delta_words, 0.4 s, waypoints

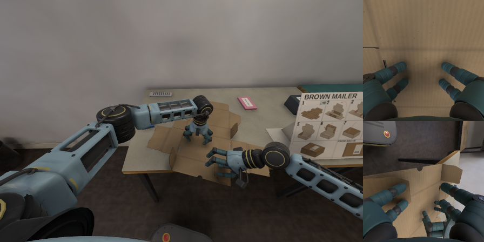R 125 498 232, -69 70 18, -67 -71 18, 59, tips 19 -38 119, 19 38 120, -19 38 120, -19 -38 120. L 80 546 394, 0 100 0, 97 0 -26, 60, tips 19 39 120, 19 -38 120, -19 -38 120, -19 38 120. Base. Camera 553, 0 72 69, 100 0 0

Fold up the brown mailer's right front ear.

R right 22 up 24 near 4 tipnear 4 tipright 16 open 1t500500501i500501501m500500500r500500500 L left 1 down 7 tipaway 0 open 1t500501501i500500500m500498502r500502501 B500500500
